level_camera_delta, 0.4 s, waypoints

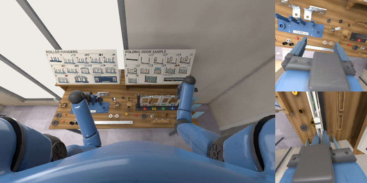R 355 761 419, 0 100 0, -1 0 100, 14. L -321 663 338, 0 92 39, 100 0 0, 94. Base. Head 0 58. Camera 956, 0 85 53, 100 0 0

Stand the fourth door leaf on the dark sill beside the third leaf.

R500500500500500500522 L500499500500500500460 B500500500
